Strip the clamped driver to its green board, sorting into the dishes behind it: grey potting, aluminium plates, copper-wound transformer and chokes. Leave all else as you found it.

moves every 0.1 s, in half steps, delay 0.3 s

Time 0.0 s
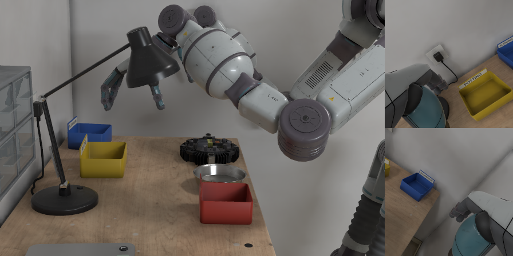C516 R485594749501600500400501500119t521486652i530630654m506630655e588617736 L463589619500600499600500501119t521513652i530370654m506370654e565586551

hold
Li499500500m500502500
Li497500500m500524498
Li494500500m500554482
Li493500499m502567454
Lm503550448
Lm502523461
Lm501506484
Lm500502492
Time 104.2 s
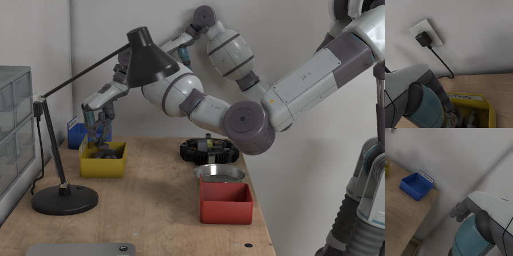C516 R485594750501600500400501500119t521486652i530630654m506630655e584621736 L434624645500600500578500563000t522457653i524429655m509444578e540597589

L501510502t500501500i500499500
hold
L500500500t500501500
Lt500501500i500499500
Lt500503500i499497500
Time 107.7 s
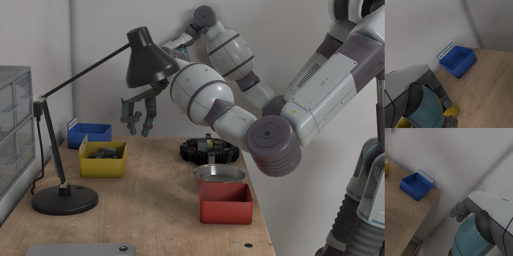C516 R485594750501600500400501500119t521486652i530630654m506630655e584621736 L464619660499600500588500452008t522462653i524421655m509445593e551598559

L528500516502536499500
L528500516502536499500
L530502515501538497500
L528500516499538498500
L528500516500538500500
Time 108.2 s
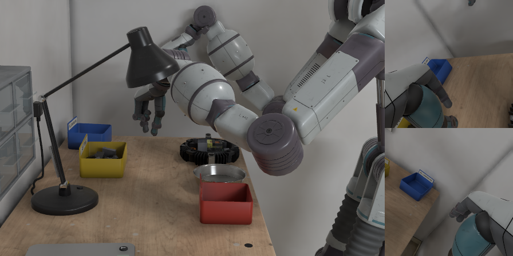C516 R485594750501600500400501500119t521486652i530630654m506630655e584621736 L472619665499600500566500425008t522462653i524421655m509445593e550596555

L528500516502538499500
L530500515501538497500
L530500515499538498500
L528500516500536500500
L529500518500536500500
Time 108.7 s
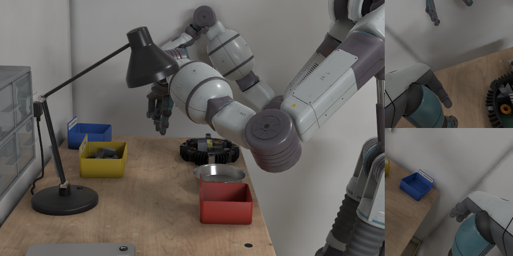C516 R485594750501600500400501500119t521486652i530630654m506630655e584621736 L479619669499600500539500408008t522462653i524421655m509445593e549594554

L530500515499538498500
L530500515499538498500
L528502516501536497500
L530502515501536497500
L530502515500538500500
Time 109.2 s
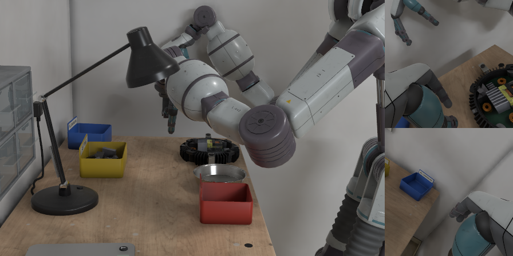C516 R485594750501600500400501500119t521486652i530630654m506630655e584621736 L487619673499600500505500400008t522462653i524421655m509445593e546592556

L528502516498538501500
L529502518499538498500
L531502517499538498500
L535506518499536498500
L538508519500534500500
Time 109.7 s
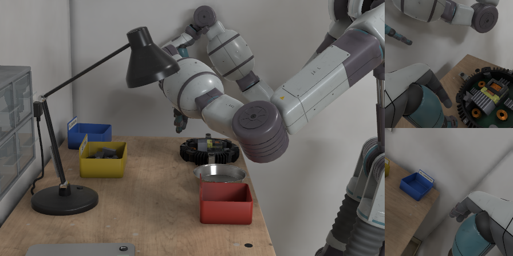C516 R485594750501600500400501500119t521486652i530630654m506630655e584621736 L496619677499600500470500405008t522462653i524421655m509445593e542590562

L536518520500526500500
L531526517499516498500
L518522509499508498500
hold
L500500500
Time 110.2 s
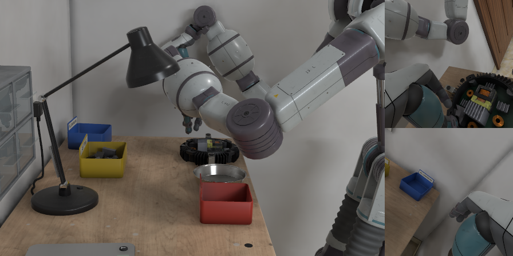C516 R485594750501600500400501500119t521486652i530630654m506630655e584621736 L505622682500600500443500418008t522462653i524421655m509445593e540591569

hold
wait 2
L497506497
L496514495
L498522494
L499522498
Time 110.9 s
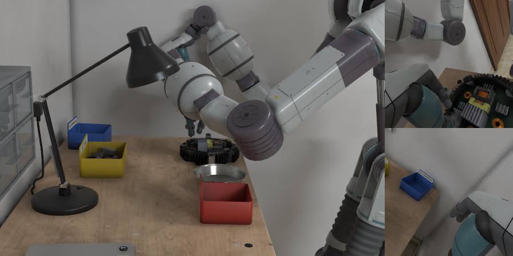C516 R485594750501600500400501500119t521486652i530630654m506630655e584621736 L506624683500600500441501419008t522462653i524421655m509445593e540592570

L500518500
L501512502
L501508502
hold
hold
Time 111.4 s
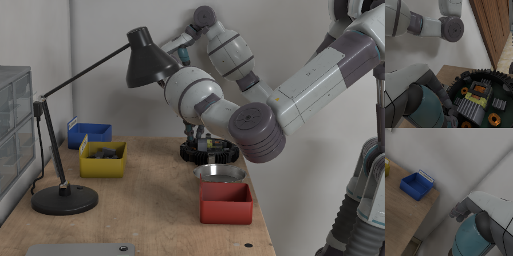C516 R485594750501600500400501500119t521486652i530630654m506630655e584621736 L506629682501600500441501419008t522462653i524421655m509445593e542594570

Lt499497500i500503500
Lt499495500i500504500
Li500504500
Lt500495500i501505500
Lt500501500i501505500
Lt500501500i501506500
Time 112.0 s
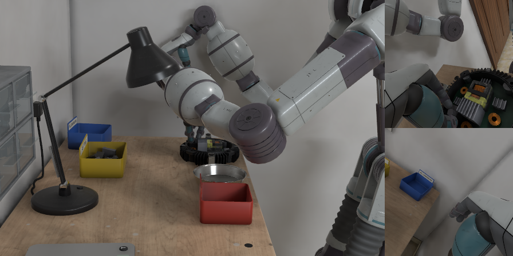C516 R485594750501600500400501500119t521486652i530630654m506630655e584621736 L506630683501600500441501419004t521459653i524424655m509445593e542594570

Lt500499500i500502500
L499502498t501490498i501508497m500500499
Lt502482495i503515494m500501496
Lt503478492i504521491
Lt502479493m500500496
Lt502480493i503521492m500500496
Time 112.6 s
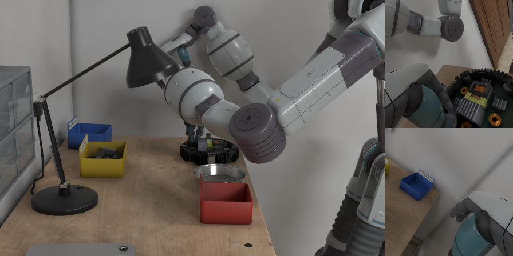C516 R485594750501600500400501500119t521486652i530630654m506630655e584621736 L506630683501600500441501419001t521458654i524427655m509445593e542594570

L502498499m500500496
Lm500500496
L500496500
L500494500t503480493m500500496
hold
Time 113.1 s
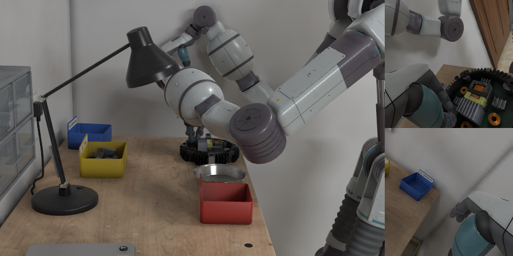C516 R485594750501600500400501500119t521486652i530630654m506630655e584621736 L506630683501600500442501419000t521455653i524428655m509446586e542594570

L500492500m500500496
L500490500
L500490500
L500488500m500498499
L502492499
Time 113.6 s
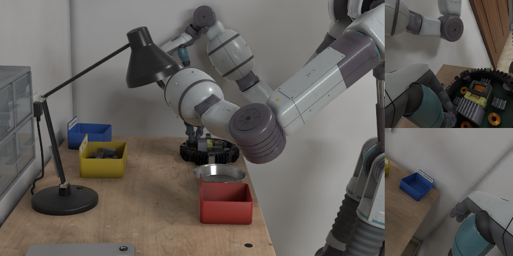C516 R485594750501600500400501500119t521486652i530630654m506630655e584621736 L506630683501600500441500419000t521455653i524428655m509446580e542594570

L502500499
L500496500e494492496
L500492500e492490496
L500490500e496494499
L502492499
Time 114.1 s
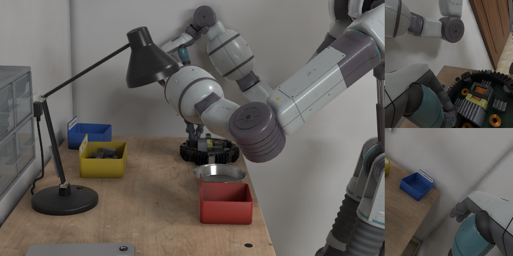C516 R485594750501600500400501500119t521486652i530630654m506630655e584621736 L506627683500600500441501419000t521455653i524428655m509444579e541592569

L500494500
hold
hold
hold
L500474500t503482494i503518494
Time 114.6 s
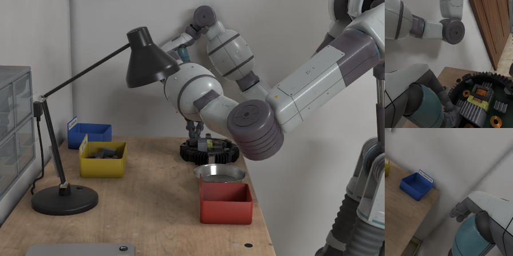C516 R485594750501600500400501500119t521486652i530630654m506630655e584621736 L506626683500600500441500419000t521455653i524428655m509444579e540592569

L496450499500498500500t503484495i503516495
L479444499498486501500t503485495i503515495
L465456496500474500500t502486496i502514495
L461470496500466500500t502487496
L463484495500464500500t502488496i502513496
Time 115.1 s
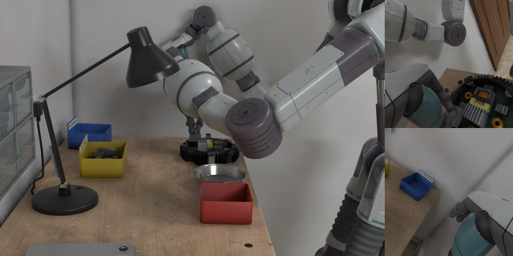C516 R485594750501600500400501500119t521486652i530630654m506630655e584621736 L505619682500600500443500418000t521455653i524428655m509444579e538589569

L467492496500462500500i502512496
L469496495500462500500
L470496497501462502500
L470498497501462502500
L470498497501462502500
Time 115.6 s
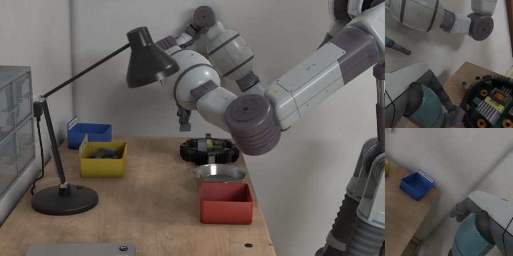C516 R485594750501600500400501500119t521486652i530630654m506630655e584621736 L495613681501600499472500404000t521456653i525427655m509444579e539588565

L469500495501464502500
L469500495500464500500
L468500498500462500500
L468498498501462502500
L469500495501462502500
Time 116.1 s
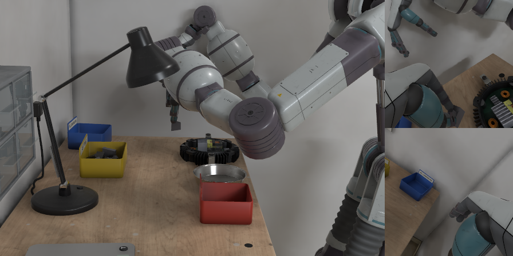C516 R485594750501600500400501500119t521486652i530630654m506630655e584621736 L487613681500600499507499400000t521456653i524428655m509444579e541589563

L471500495501462502500
L471500495501462502500
L471500495500464500500
L470500493500464500500
L468500493499462503500
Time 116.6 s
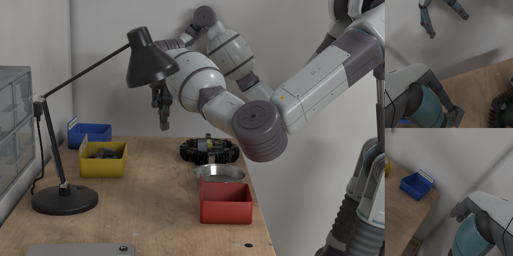C516 R485594750501600500400501500119t521486652i530630654m506630655e584621736 L479613680501600500539500408000t521456653i524428655m509444579e542591562

L470500491499462503500
L472500490500462500500
L472500490500462500500
L470500491498462501500
L470502491498464501500
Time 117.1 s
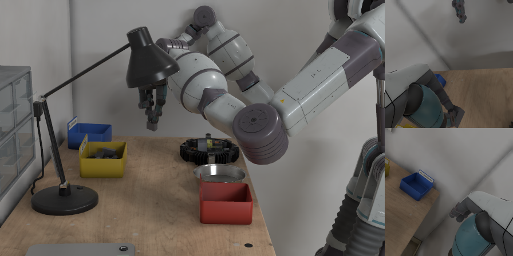C516 R485594750501600500400501500119t521486652i530630654m506630655e584621736 L470613677501600500571500430000t521456653i524428655m509444579e543593565

L472502490499464503500
L474500490499462503500
L473500488498462501500
L473500488498462501500
L472500486498462501500e491498524
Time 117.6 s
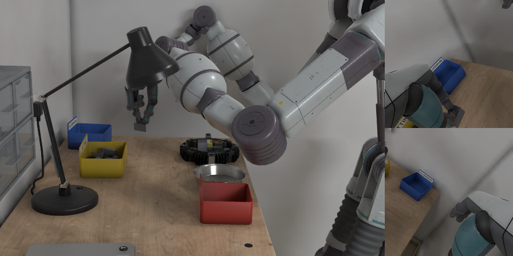C516 R485594750501600500400501500119t521486652i530630654m506630655e584621736 L463613675501600501589500455000t521456653i524428655m509444579e543595570

L472500486498462501500
L472500486498464501500
L474502485498464501500
L474500483498462501500
L474500483498462501500
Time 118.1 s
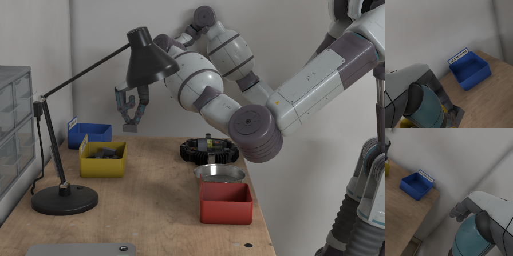C516 R485594750501600500400501500119t521486652i530630654m506630655e584621736 L455612671500600501599500490000t521456653i524428655m509444579e541596577

L474500483500462500500
L476500485500464500500
L476500483497462499500e485488532
L474500483497462499500
L474500483498462501500
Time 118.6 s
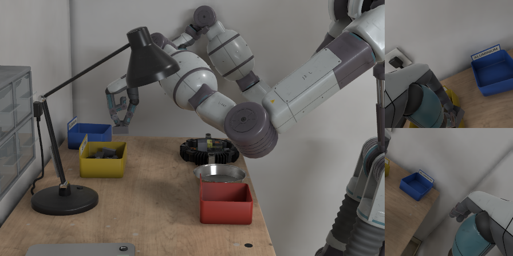C516 R485594750501600500400501500119t521486652i530630654m506630655e584621736 L448613667500600501597500525000t521456653i524428655m509444579e539596585

L474502483498464501500
L470502480498464501500
L466504479498464501500
L463508476498472501500
L465510476498482501500
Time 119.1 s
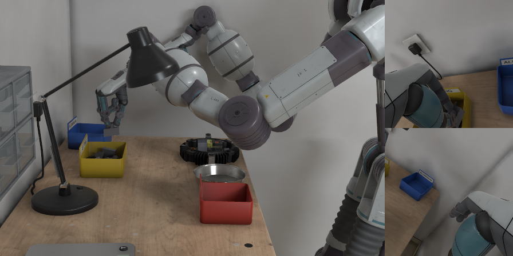C516 R485594750501600500400501500119t521486652i530630654m506630655e584621736 L441613662500600501582499557000t521456653i524428655m509444579e536593595

L477508482
L492504496500498500500
hold
hold
hold
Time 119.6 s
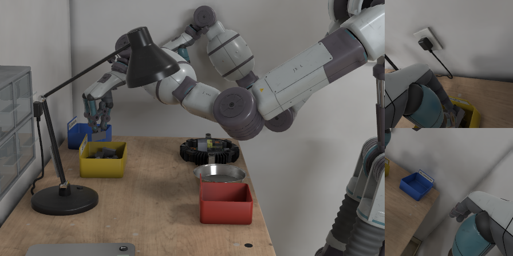C516 R485594750501600500400501500119t521486652i530630654m506630655e584621736 L432615656500600500568500574000t521456653i524428655m509444579e533590601

hold
L499514498
L501532497
L501548497e511514494
L500550500e509514495
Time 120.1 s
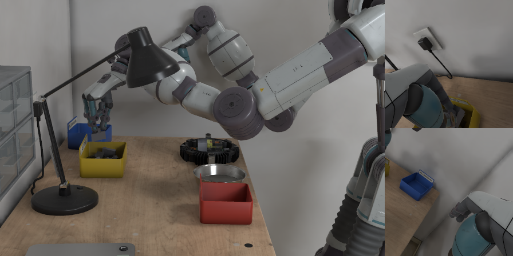C516 R485594750501600500400501500119t521486652i530630654m506630655e584621736 L432615656500600500568500574000t521456653i524428655m509444579e533590601

L500540500e508510499
L500530500t501491497i501509497
L502526499t500497499i500502499
L501528497t500499500i500499501
Lt501499500i500498501
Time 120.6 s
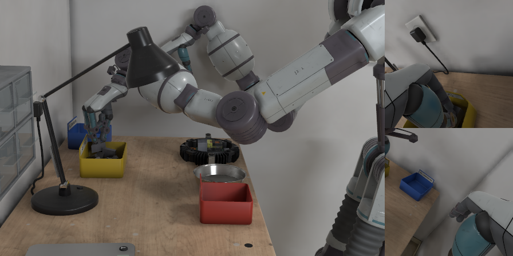C516 R485594750501600500400501500119t521486652i530630654m506630655e584621736 L432624656500600500568500574000t521456653i524428655m509444579e535592601

Lt501499500i500497501
Lt501499499i500495501
Lt501500499i499492501
Li498490502
Li498489502
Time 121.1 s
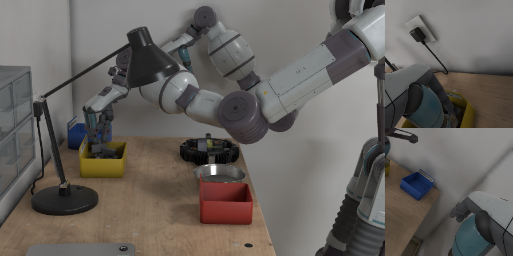C516 R486595750501600500400501500119t521486652i530630654m506630655e585621736 L432625656499600500568501573003t521460654i525430654m509444579e535592601

Li498488502
Lt500499499i498487502
Lt500499500i498487503
Li499490502m500502514
Lt500495499i500499501m500502512
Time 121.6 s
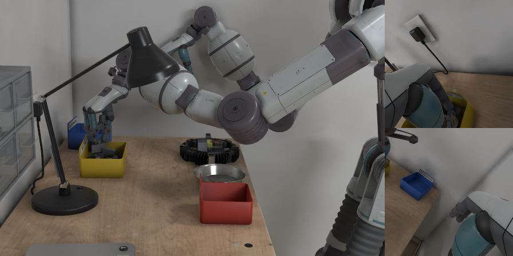C516 R486595750501600500400501500119t521486652i530630654m506630655e584622736 L432625656499600499568501573004t522461653i524428653m509444579e535593601

Lt500491498i501509498m500501506
Lm500500496
Lt501495499i501508499m500500496
Li501506499m500500497
hold
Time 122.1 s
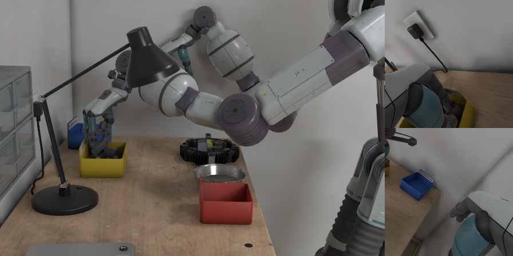C516 R485594750501600500400501500119t521486652i530630654m506630655e584621736 L432627656499600500568501574007t521460653i523419655m509446589e536593601

hold
L502502499
L502482499
L504458501t500496499i500504499
L523444505500510500500t500501500i500499500
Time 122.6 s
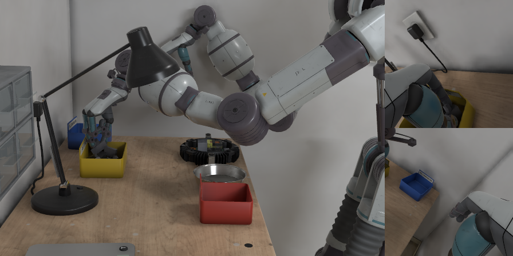C516 R485594750501600500400501500119t521486652i530630654m506630655e584621736 L432627656500600500568500574007t521460653i523420655m509446585e536593601

L545450511500520500500t499506501i499495501m500500501
L552472511500530500500t499510501i499492501m500500503
L547486510499536498500t500512500i499491500m500499504e515516449
L542498507499538498500t500512500i499490500m499499504e514514447
L540500508501538497500t500512500i499490499m499500503e518514450
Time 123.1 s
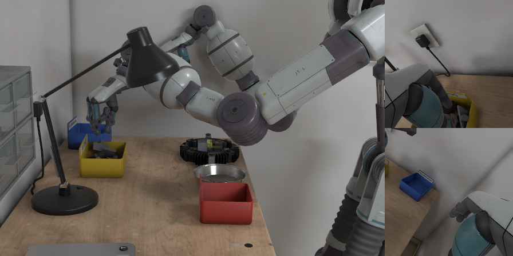C516 R485594750501600500400501500119t521486652i530630654m506630655e584621736 L438615657499600500575501566006t522460653i523420655m509446585e537594595

L541502510501538497500m500500503e521514453
L541500510502538499500i499497500e519510454
L543502509502538499500m500500502
L542504507501538497500
L540502508499538498500
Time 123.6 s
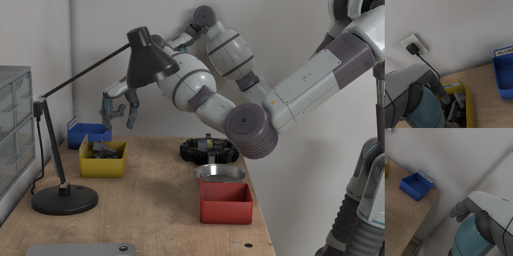C516 R485594750501600500400501500119t521486652i530630654m506630655e584621736 L450614660499600500593501536030t521476653i522407654m509445591e541597582

L539502511500536500500m500500501
L541504510502536499500
L540502508501538497500
L540500508501538497500
L540502508502538499500
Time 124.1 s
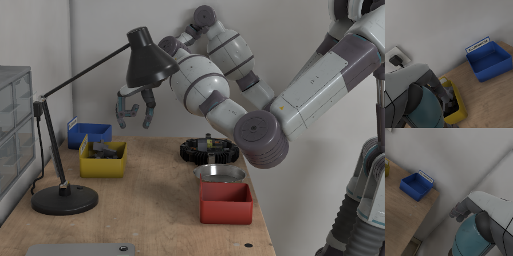C516 R485594750501600500400501500119t521486652i530630654m506630655e584621736 L461614663499600499600501502031t521477653i521406655m509446592e546599571

L541504510502538499500e512494460
L541502510501538497500
L538498509501538497500
L540500508502538499500
L541502510502536499500
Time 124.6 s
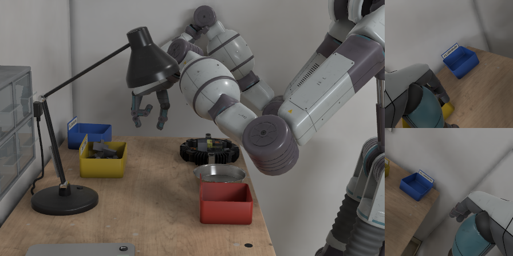C516 R485594750501600500400501500119t521486652i530630654m506630655e584621736 L471614665499600500596500471031t521477653i521406655m509446593e549599562

L541502510499536498500
L539500511499538498500
L538500509502538499500
L538500509502538499500
L540500508501538497500
